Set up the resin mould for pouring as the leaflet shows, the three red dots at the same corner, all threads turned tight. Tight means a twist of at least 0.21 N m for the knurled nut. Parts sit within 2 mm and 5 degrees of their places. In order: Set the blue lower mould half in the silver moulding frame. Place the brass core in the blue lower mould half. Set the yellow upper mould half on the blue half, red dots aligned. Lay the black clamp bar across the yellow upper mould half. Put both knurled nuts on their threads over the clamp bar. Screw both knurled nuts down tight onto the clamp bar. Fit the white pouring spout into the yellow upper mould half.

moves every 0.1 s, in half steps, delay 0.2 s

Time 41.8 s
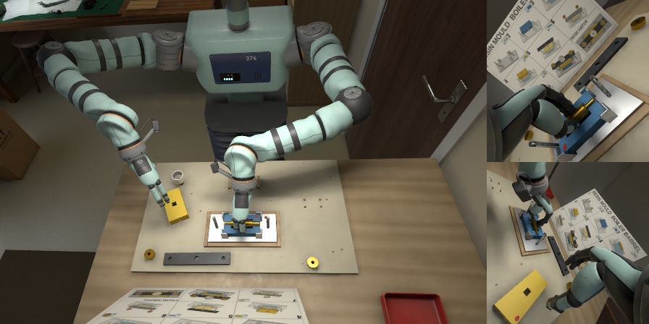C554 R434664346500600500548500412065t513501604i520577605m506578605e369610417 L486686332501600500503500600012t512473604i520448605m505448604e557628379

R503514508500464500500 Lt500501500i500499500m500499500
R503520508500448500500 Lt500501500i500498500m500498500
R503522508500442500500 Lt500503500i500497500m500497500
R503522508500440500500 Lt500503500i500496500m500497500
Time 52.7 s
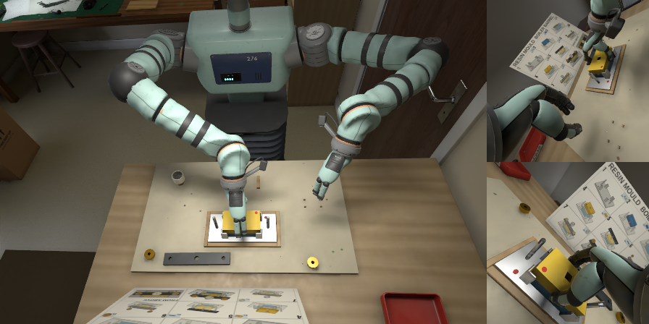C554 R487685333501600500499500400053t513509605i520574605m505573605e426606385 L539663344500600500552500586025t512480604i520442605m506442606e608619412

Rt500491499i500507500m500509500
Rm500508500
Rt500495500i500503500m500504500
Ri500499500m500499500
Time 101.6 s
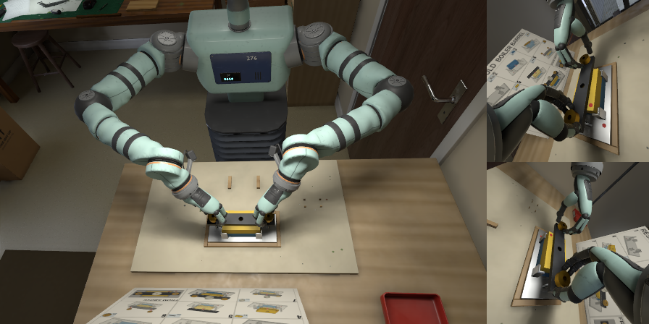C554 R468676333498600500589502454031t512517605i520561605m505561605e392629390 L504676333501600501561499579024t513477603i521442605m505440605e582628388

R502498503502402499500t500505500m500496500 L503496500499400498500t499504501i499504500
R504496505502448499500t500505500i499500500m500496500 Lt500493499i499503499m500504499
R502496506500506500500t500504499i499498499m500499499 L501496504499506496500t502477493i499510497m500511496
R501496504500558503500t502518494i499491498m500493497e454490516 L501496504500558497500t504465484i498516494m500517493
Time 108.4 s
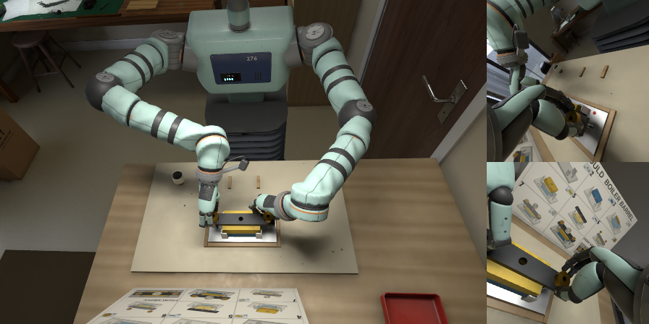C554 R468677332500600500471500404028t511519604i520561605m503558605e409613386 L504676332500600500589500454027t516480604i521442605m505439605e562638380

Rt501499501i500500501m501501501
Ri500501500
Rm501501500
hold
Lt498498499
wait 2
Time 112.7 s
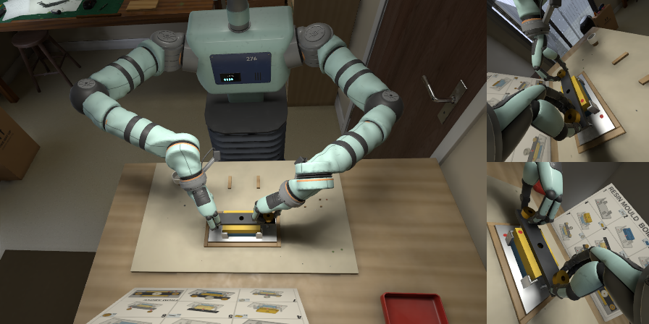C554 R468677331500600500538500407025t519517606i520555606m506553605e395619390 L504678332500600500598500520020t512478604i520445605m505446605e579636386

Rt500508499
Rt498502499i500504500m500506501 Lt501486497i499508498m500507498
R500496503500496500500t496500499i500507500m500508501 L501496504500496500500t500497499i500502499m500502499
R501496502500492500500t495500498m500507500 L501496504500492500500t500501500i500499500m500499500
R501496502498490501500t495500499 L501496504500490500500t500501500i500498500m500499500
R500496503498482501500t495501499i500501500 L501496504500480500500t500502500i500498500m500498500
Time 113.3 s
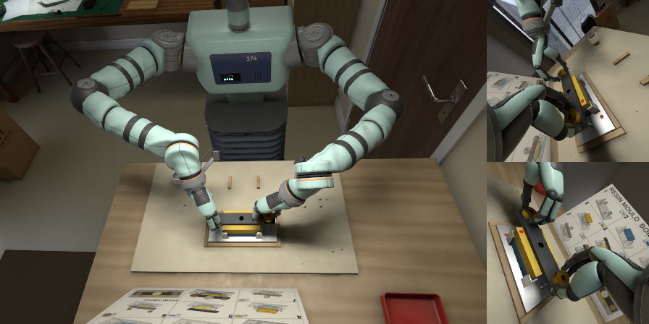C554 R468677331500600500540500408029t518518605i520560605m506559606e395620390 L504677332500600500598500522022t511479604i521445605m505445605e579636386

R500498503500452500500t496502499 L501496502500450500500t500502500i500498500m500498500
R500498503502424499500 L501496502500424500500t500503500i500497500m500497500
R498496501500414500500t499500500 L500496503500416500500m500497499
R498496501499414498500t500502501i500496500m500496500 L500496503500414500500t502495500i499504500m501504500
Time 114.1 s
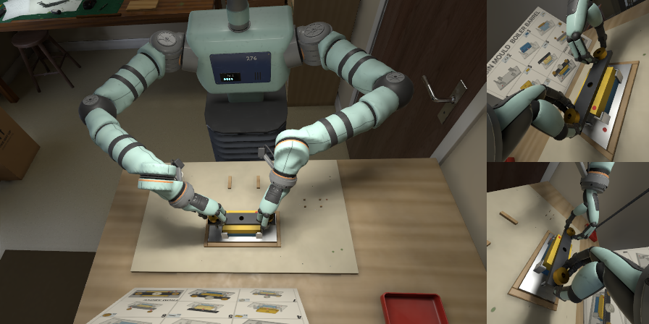C554 R468677331499600500595500470027t512519604i520560606m506558605e395632389 L504677332500600501546500589024t512479604i520443605m506442606e581625387

R500496503500534500500t500502500i500496500m500499500 L501496504500532500500t503475491i498512496m499512495
R500496503500558500500t501512497i499491498m499495498 L500496503500558500500t505464482i497520492m499519491
R500496503500566500500t503525490i498484495m499488494 L500496503500566500500
R500496503500568500500t506533484i498482493m499485492 L500496503500568500500t504466483i498520493m499519492
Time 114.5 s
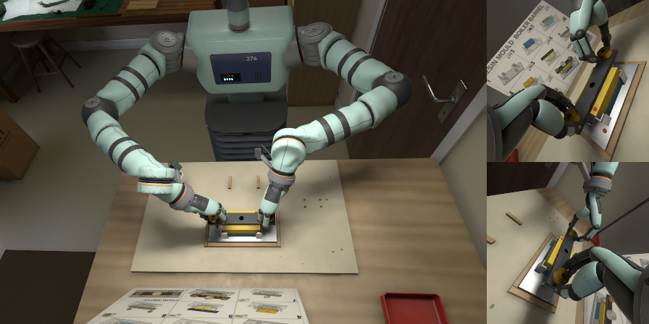C554 R468677331500600500596500471022t512523604i520559606m506555605e395633389 L505677332500600500545500589020t513476604i520444605m505444605e580624387

R501496504499568498500t507529486i498484494m500490495 L498496501498568501500t503468484i498519493m499518492
R501494504499568498500t508527489i498483495m500493498 L498496501500568503500t503470486i498517494m500516493
R502494503500568500500t510523491i497485496m500494499 L500496503500568500500t501473489i497513496m502512496
R504494505498560501500t511519493i497487497m500496499e527466492 L500496503500560500500t500478492i498511497m502509497
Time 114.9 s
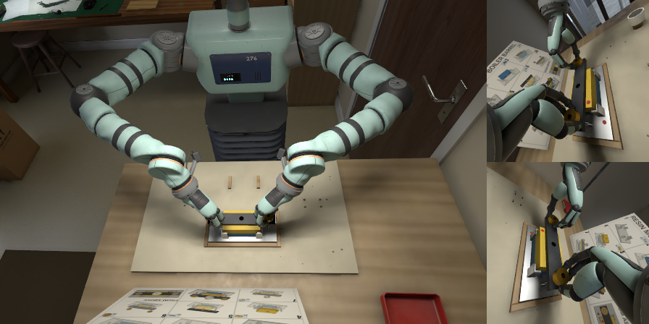C554 R467678331500600500569500427012t507528602i521556605m505549602e392625391 L504678332500600500584500555018t514476604i521446605m503446604e583629388

R505494503497534500500t512515495i497490497m500499499 L500496503500534500500t499481493i498509497m502508497
R505494503t512509498i498493498m500503501 Lt499484495i498508498m501507497
R505494503500502500500t512505499i499495499m500505502 L498496504500502500500t499487496i498506498m501505498
Rt509503500i499497499m500503501 Lt499487496
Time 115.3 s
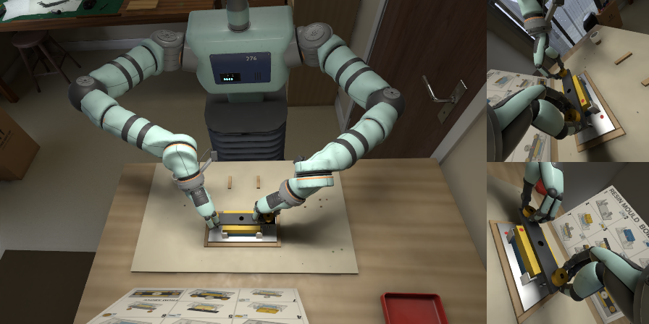C554 R467678331500600499540499408011t506528603i520554605m505547603e395618391 L504677332500600500597500523020t513478604i520446605m505445605e580635386

Rt508501500i499498499m500502501 Lt500486496m500505498
Rt505502500i500499500 L502496503500498500500t500489498i500504499m500504499
R507496505500496500500t501501500m500499500 L502496503499494498500t500497500i500501500m500501500
R507496505500492500500t500501499i500501500m500500499 L501496504499492498500t500501500i500499500m500499500
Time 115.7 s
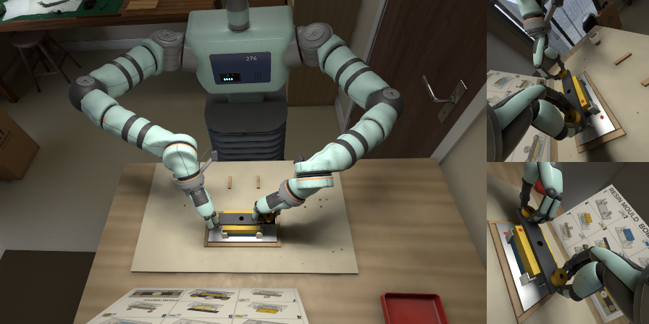C554 R467678331500600499540500408016t508525604i520555605m505551604e395618391 L504677332499600500597500523021t512479604i520446605m505445605e580635386

R507496505500490500500t501500500i500501500m500501500 L501498504500492500500t500502500i499499500m500499500
R505496503500480500500t502499500i500502500m500503500 L501498502500482500500t500502500i500498500m500498500
R504496505500452500500t502498500i500503500m500503500 L501496502500452500500t500502500i500497500m500498500
R501498504500426500500t504494500i500506500m500507500 L502496503500426500500t500504500i500496500m500496500
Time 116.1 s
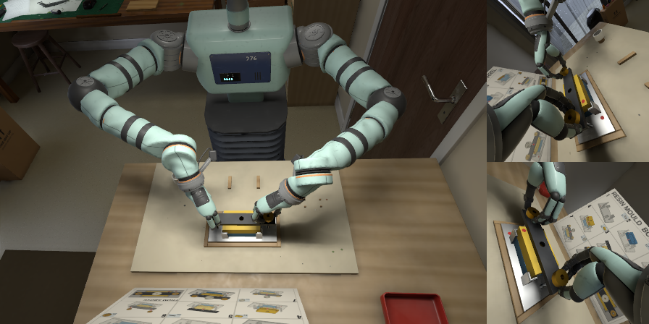C554 R467677331500600500546500411018t506524603i520556605m505552604e395618391 L504677332500600500595500530025t512481605i520444605m505443606e581634387

R500498503500418500500t506493501i500504500m500507501 L501496504500418500500t500503500
R498496501500416500500t506499501i500494500m500497501 L498498504500416500500t501494500i500504500m500506500
R498498501500414500500t504500501i500494500m500497501 L498498501500414500500m500506500
R500498500499424498500i500494499m500496500 L500496500500426500500i500505500m500506500
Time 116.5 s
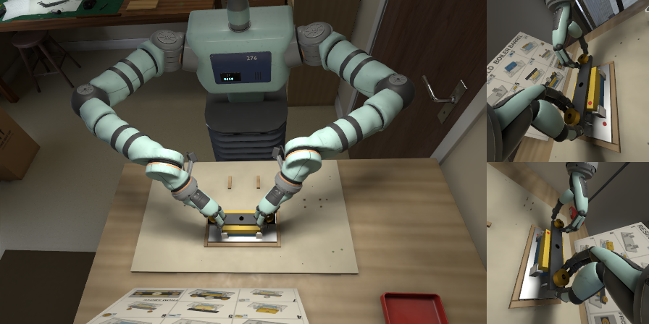C554 R468677332499600500585501448030t510518604i520561606m505558605e392625391 L505677332500600500566500575031t512484605i520440605m505440606e583627388

R500498503499458498500t500504500i500496499 L501496502500458500500t500497500i500499500m500500499
R499498506500496500500t501519495i499488497m500492497 L501496504499496498500t501487497i499505499m499507497
R499498506500530503500t503533487i498481494m499486493 L499496506499534498500t503472490i498513496m499513494
R499496506500550503500t505536481i497477491m499483491 L499496506500558500500t505462480i497521492m499520491
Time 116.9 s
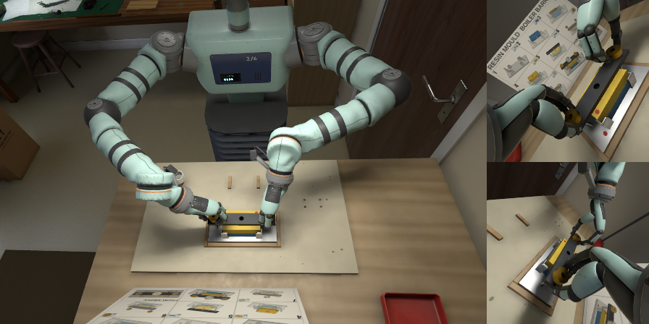C554 R468677331501600500599499488023t513521605i520559606m505554605e397633388 L505677332500600500529500596023t512480605i520443606m506444606e578621387

R499496506500558500500t506533482m499488493 L500496503500566500500t505462480m499519491
R501496507499560498500t509533482i495475490m500488495 L498496504500568500500i497522491m499520490
R501494507499560498500i495475490m500491496e495456507 L498496504500568503500
R503496508500558500500t513529485i492477491m500493498 L500496503500568503500t502463480m503517491
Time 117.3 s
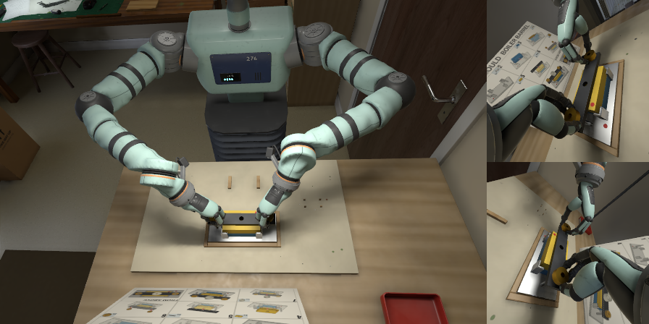C554 R467678331500600500588500453008t507530602i522556605m504545601e393629390 L505677332501600500567499575018t515476604i520444605m503446605e582625388

R502496509498558501500t510518492i490483495m499494498 L500498503500568500500t499464481i497520492m504513494
R500496510498552501500t508508498i496487496m500493498 L500496503500560500500t495467483i497520492m504512494
R499498511500530500500t507500501i501492498m501495499 L498498504500534500500t492468485i497518494m502512495
R499498511t506496503i500495499m502497499 Lt491469486i498520493m502511495
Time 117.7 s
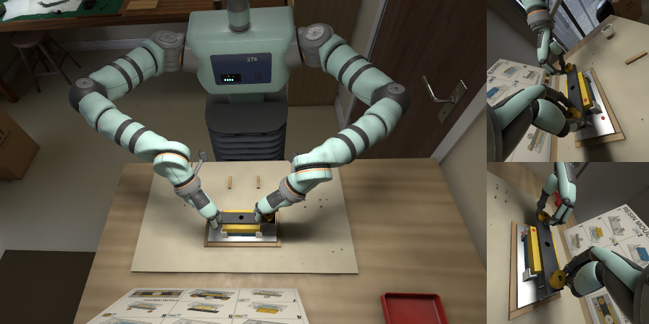C554 R468677330500600500563500422000t507542598i517548604m504546603e393620391 L505677332500600500593500538016t521476604i520444605m503449604e582632387

Rt506493504i500497500m500497499 Lt491470487i497518494m501510496
Rt505490504i500498499m500498499 Lt490471488i498517494m500510496
R498496504i500498499 Lt490472488i498516494m500509496
Rt505491504i499496499m500496499
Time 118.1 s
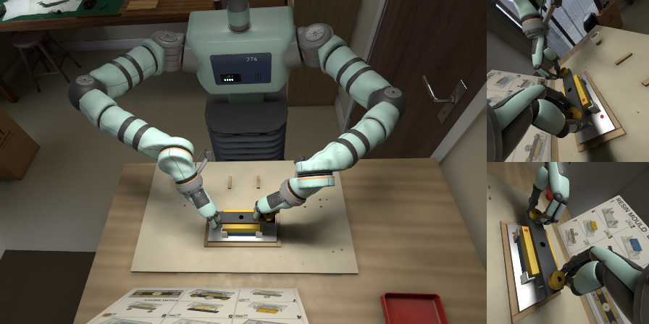C554 R468677330500600500552500415000t508542599i520548605m505548605e394618391 L505677332499600500597501524018t519477605i520444606m505448605e580634386

R501498507 Li496515495m500511495
Li496514495m500513494
hold
Rt504491504i500498500m500498499 Lt498484495i498508498m500508498
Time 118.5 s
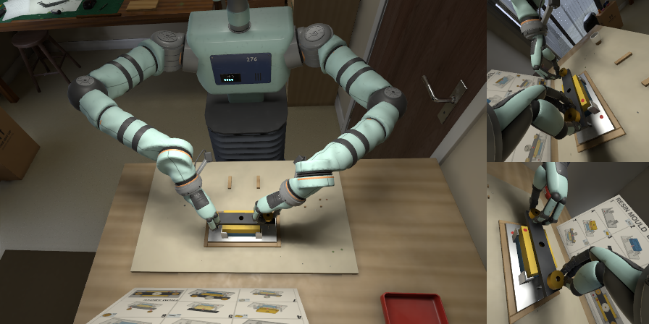C554 R467677329500600500552500415000t509541599i520548605m505548605e394618391 L505677332499600500597501524019t512477604i522445605m505445605e580634386

Rt504485505i501504500m500504500 Lt501499500i500501500m500501500
Rt504478505i501512500m500512500 Lt502501500i500499500m500499500
Rt504475505i501513500m500514500 Lt501501500i500498500m500499500
Rt505471505i500511500 Lt500501500i500498500m500498500
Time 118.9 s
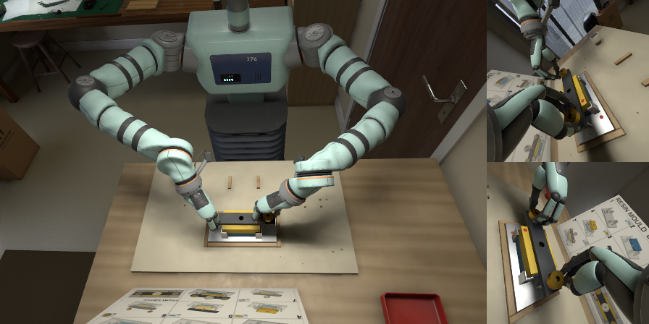C554 R467677329500600500552500415000t508541600i520550605m505550606e394618391 L504677332499600500597501524021t511478605i522445605m504444606e580634386

Rt507470504 Lt500502500i500497500m500497501
Rt509468504 Lt500507499i500492499m500490500
Rt510466503 Li499491499m501489500
Rt511465502 Lt500503500m501488501
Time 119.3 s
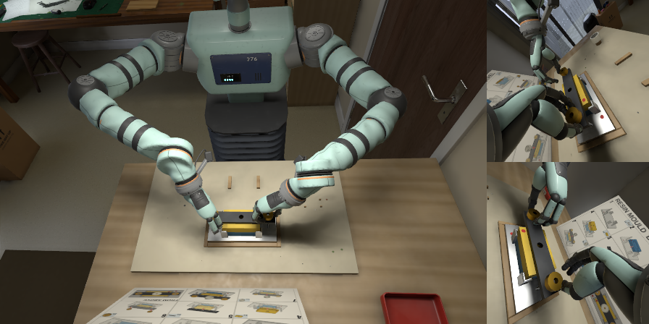C554 R468676329500600500553500415018t508532601i520562605m505563606e395617391 L505677332499600500597501523025t512481605i522442605m504444605e580634386

Rt511464501 Li498495500m501490501
Rt511464499 Li498496501m501492502
Rt513472497 Li498497501m500501501
Rt498507501 Li500502501m501504501
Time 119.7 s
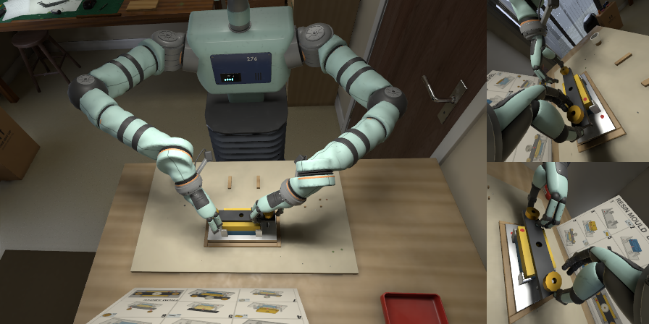C554 R467677330499600501553501415044t515506605i520563605m505563606e395617391 L505677332499600500597501524040t512485604i520434604m504432605e580634386

Rt493520502 Li500504500m502506500
Rt493521502 Li501504500m502506499
Rt496513500 Lm502507499
Lm502508499
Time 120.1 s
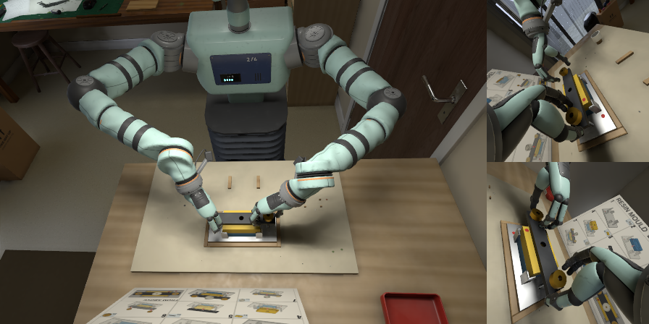C554 R467677330500600500552500415044t515507605i520563605m505563606e394618391 L505677331499600500597501524039t512485605i520435605m503432606e580634386

Lm502509498
hold
Lm503510497
Lm503510497
Lm503511497
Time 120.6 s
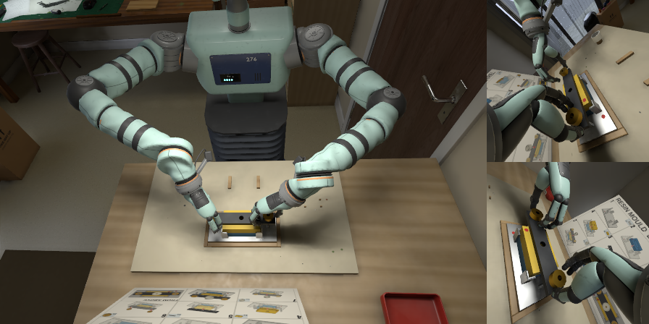C554 R467677330500600500552500415035t513515605i520563605m505563606e394617391 L504677331499600500597501524038t512485605i520437605m503433606e580634386

Lm503511497
Lm502512497
Lm502512497
R505496506
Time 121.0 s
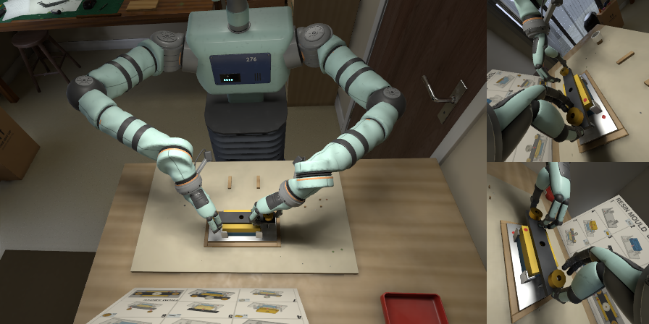C554 R467677330500600500552500415036t513515605i520563605m505563606e394617391 L504677331499600500597501524037t512485605i520437605m505434606e580634386

Lm501512497
hold
Lm501512496
Li499500500m501512496
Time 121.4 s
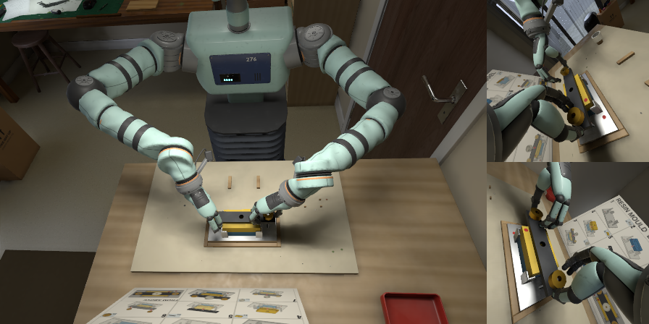C554 R467677331500600500553500415036t512515605i520563605m505563606e394617391 L504677331499600500597501524036t512485605i520437605m506436606e580634386

Rt501499500i500503500m500503500 Lt500502500i499497500m501510497
R503496508t501497499i500505500m500505500 L505498509t500504500i499494500m502507497
R504496512t501496499 L505496509i500494500m502506497
R503494510 L502494509i500494500
R502492506 L502494509m501505498
R501492504t500500501 L502492506i500499500m499497501
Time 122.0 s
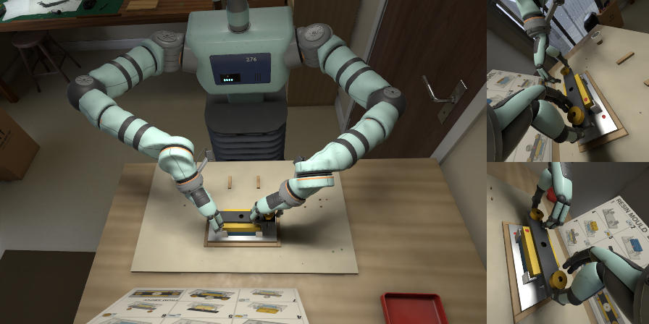C554 R468677331500600500553500415042t513512604i520567605m505567606e394617391 L504677331499600500597501524041t512488605i519433605m506436605e580634386

R500494503 L500492503i500502500m500493502
R500494500 L498494501m499493502
R500492500 L498494501m499495501
R500492503 L498492501
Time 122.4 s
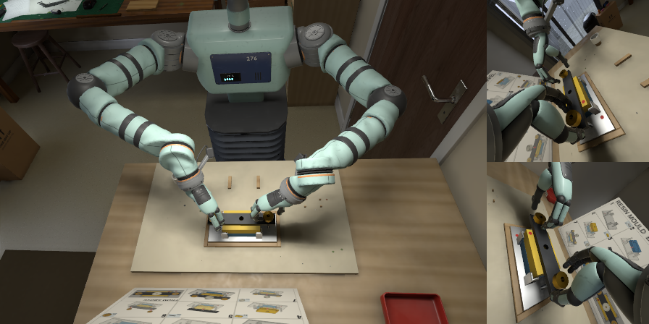C554 R468676332500600500553500415045t513511605i520567605m506568606e394617391 L505676332500600500597500524042t512489605i520430605m507437604e580633386

R500492503 L500492503m499499500
R500492503 L501492504
R500492503 L500492503
L501492502
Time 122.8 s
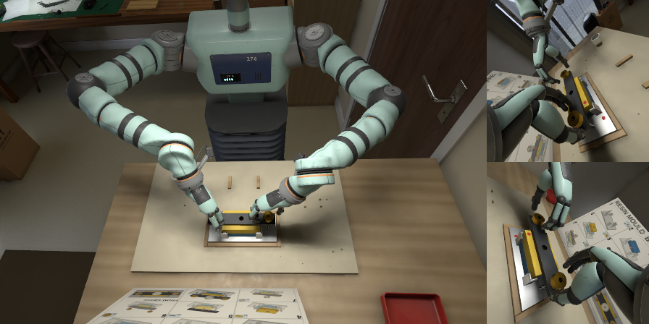C554 R468675332500600500552500415044t513511605i520567605m506568606e394616391 L504675332500600500597500524044t512489605i520432605m506432605e580633386

R500494503 L501492502
R500492503
R500492503 L500494503
L500494503
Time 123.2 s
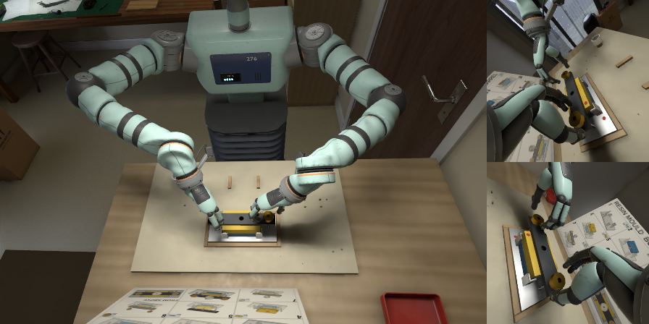C554 R468674332500600500552500415044t513511605i520567605m506568606e394616391 L505674332500600500597500523044t512489605i520432605m505432605e580632386

hold
R501496502
hold
hold
hold
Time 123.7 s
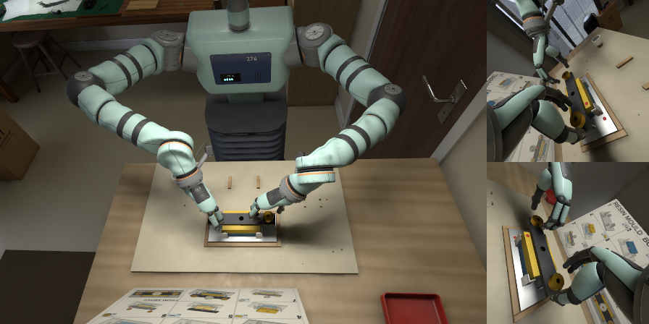C554 R468673332500600500552500415044t513511605i520567605m505568606e394616391 L505673332500600500597500524044t512489605i520432605m505432605e580632386

hold
R497498502
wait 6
R501480502 L500482503
R501466502500496500500i500499500m500499500 L500468503500496500500t500499500
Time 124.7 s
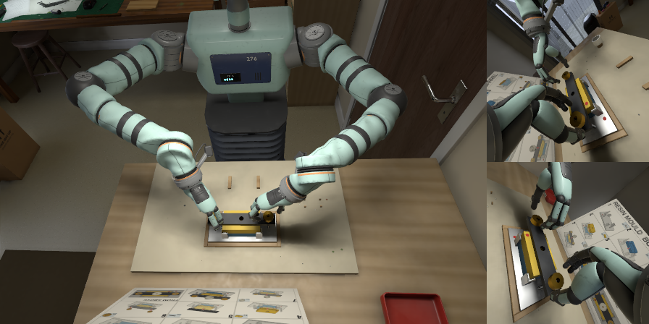C554 R468673332500600500552500415044t513511605i520567605m506568606e394616392 L505673332500600500597500524044t512489605i520432605m505432605e580632386

R501470504500476500500t500501500 L500470503500480500500t501495500i500502500m500502500
R499484506500456500500 L500480503500462500500t500499500m500501500
R500492503500444500500 L500490503500448500500i500501500
R498496501500440500500 L500494503500442500500
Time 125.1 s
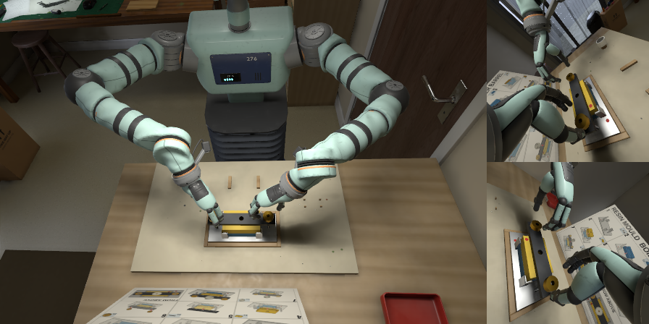C554 R468669332500600500559500419044t513511605i520567605m505567606e393615392 L505669332500600500595500530043t512488605i520432605m505432605e581629387

R500498503500438500500 L498496504499442498500t500501500
R502498503500438500500 L500496503499442498500
R502498503500438500500 L500496503500440500500
R501498504500438500500 L501496504500440500500
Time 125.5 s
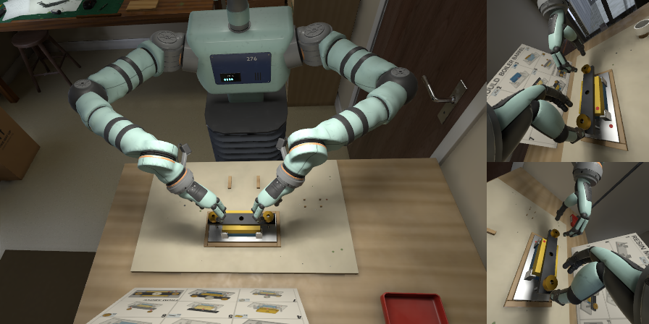C554 R468668332500600500588500453043t513512605i520567605m505567606e393622391 L504668332500600500575500567041t512487605i520433605m505433605e583621389

R501498504500438500500 L501496504500440500500
R502498503500438500500 L500496503500440500500
R502502503500444500500 L500496503500440500500
R501508504500456500500e552528482 L498498504500442500500e453470489
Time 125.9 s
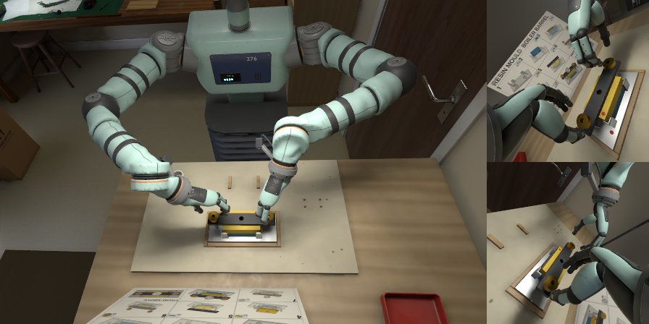C554 R468668332500600500600500500043t513512605i520567605m505567606e400629387 L505668332500600500537500593042t512488605i520433605m505433605e579615388

R501518504500476503500e537536489 L498502504499450498500
R500528503500492503500 L500508503499460498500
R500518503 L500518503500478500500
R500504503 L500526503
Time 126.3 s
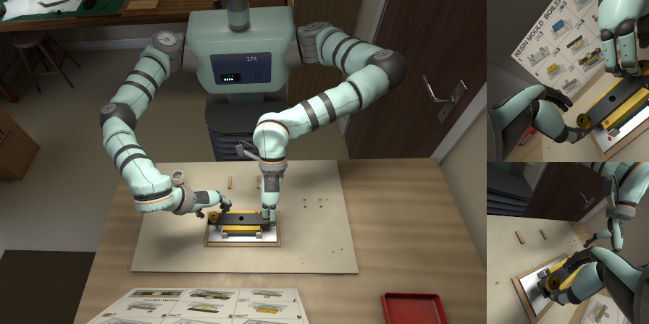C554 R469671332500600500595500532043t513512605i520567605m505567606e409635383 L505669332500600500495500600042t512488605i520433605m505433605e570608386

L501516502
L500504503500500500500
L500498503
hold
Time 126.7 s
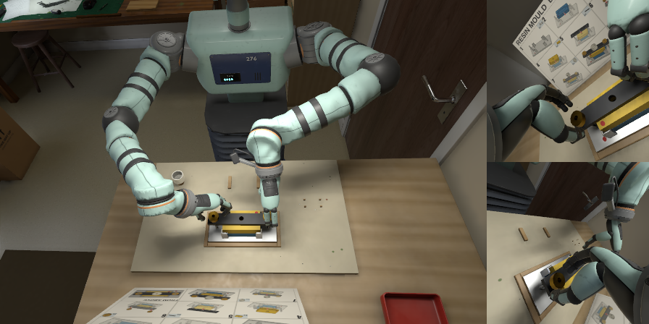C554 R469673332500600500594500533043t513512605i520567605m505567606e409637383 L504673332500600500485500599042t512488605i520433605m505433605e568609385

hold
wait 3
R501502504t500505500i500495500m500494500 L500504503t500495500i500505500m500505500
R499510506 L500510503
R499512506t500505500i500495500 L500512503m500505500
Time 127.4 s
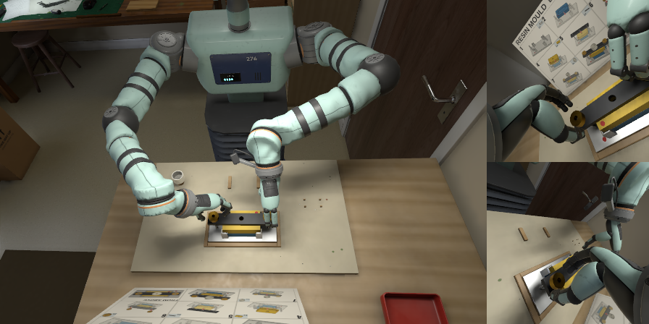C554 R469673332500600500594500533043t513512605i520567605m505567606e409637383 L504673332500600500485500599042t512488605i520433605m505433605e567610385

R499510506t500509498i499495499m500495498 L498510501t501491498i500504499m500504499
R499504506t500501500i500499500m500499500 L501504502501498502500t500499500i500501500m500501500
Rm500501500 L501500502t500493499i500504500m500504499
Lt500503501i500499501m500499501
